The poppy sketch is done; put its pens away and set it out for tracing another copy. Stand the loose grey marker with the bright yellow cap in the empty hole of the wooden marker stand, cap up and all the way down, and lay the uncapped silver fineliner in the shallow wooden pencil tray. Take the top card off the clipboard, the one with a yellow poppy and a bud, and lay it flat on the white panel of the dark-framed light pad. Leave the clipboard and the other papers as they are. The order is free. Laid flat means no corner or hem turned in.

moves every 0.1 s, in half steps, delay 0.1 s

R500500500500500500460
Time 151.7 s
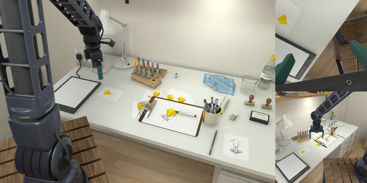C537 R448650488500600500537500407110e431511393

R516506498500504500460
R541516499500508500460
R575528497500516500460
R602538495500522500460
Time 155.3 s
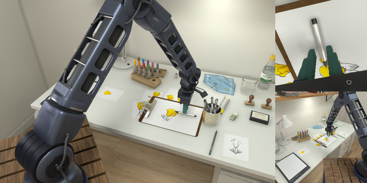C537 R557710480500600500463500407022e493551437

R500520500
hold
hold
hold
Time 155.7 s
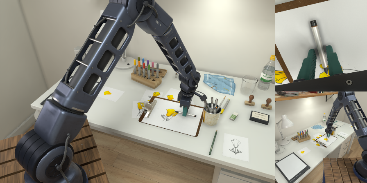C537 R557714480500600500463500407022e495554439

R500500500500500500479
hold
hold
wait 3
R500494500
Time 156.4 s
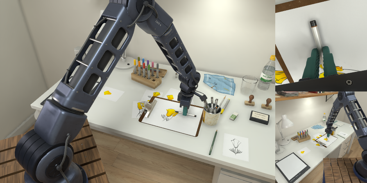C537 R557714480500600500463500407009e495554439

R500468500
R498436502
R492402512
R486384530498500500500
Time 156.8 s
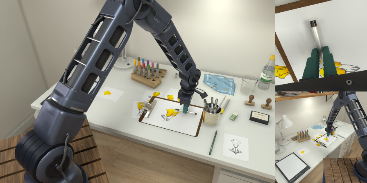C537 R557708481500600500463500407009e493552438

R471388560495502503500
R458404587491502504500
R447422609489502505500
R445432617489502505500
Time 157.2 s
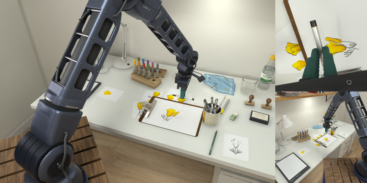C537 R552690491499600497462497407009e483544436

R441436620491504504500
R442440622491504504500
R440444624493504504500
R441452628
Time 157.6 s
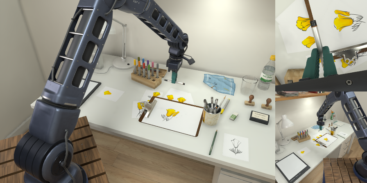C537 R543680510496600491461490409009e474546444

R439462631500502500500
R440476635504500499500
R439486637507500496500
R439494639511500495500
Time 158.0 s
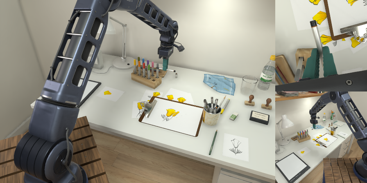C537 R533673532496599491460490409009e469550452

R437498639515500495500
R437500639515500495500
R439500639515500495500
R440500641515500493500
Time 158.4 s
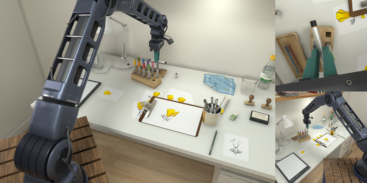C537 R523673555499600498460498409009e464557461

R441500638515500493500
R441500637515500495500
R446500623513500495500
R456500602511500495500
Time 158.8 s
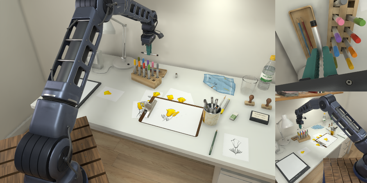C537 R513673578502600506460506409009e460566470

R470500566
hold
hold
hold
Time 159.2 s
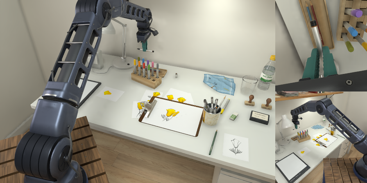C537 R508673589504599509460510409009e457573476

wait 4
R502498500
hold
hold
R513526501489500505500
R525556502477500509500
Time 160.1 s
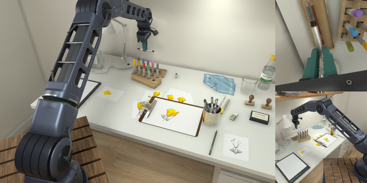C537 R508673589504599509460510409009e457573476

R537596502466500514500
R537618500465500516500
R525632494474500512500
R514632489483500508500
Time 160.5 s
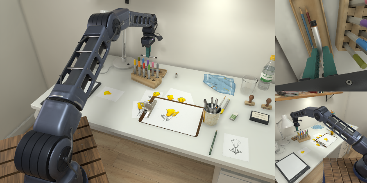C537 R514688589497600492460491409009e464592483

R501614487
R496596491
R496574491
R496560493
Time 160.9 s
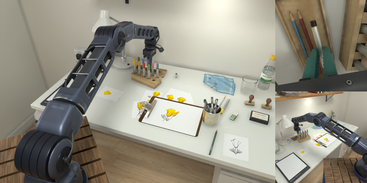C537 R514707587494599487460486409009e468607487

R497536495
hold
R500506498
hold
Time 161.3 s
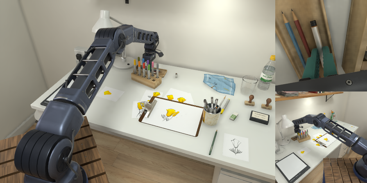C537 R514713587494599487460486409009e468610488

hold
hold
R500498500500500500510
R500498500500500500508
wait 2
R500500500
